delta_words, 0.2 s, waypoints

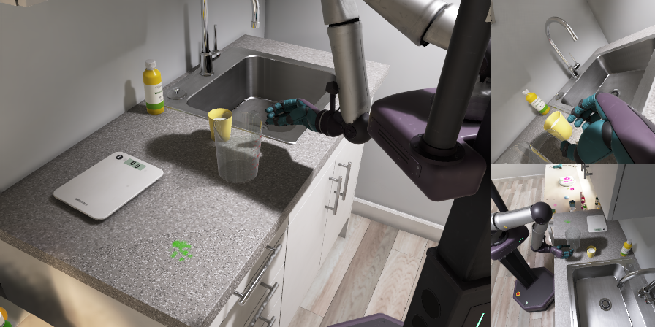R 74 617 1058, -95 29 6, 7 0 100, 31, tips 15 24 124, 21 70 126, 4 70 126, -12 71 122, -27 73 109. Camera 1642, 1 59 81, 100 -1 0

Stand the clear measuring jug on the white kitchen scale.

R left 31 down 8 cw 5 close 1t500500500i500501500m500501500r500500500l500500500
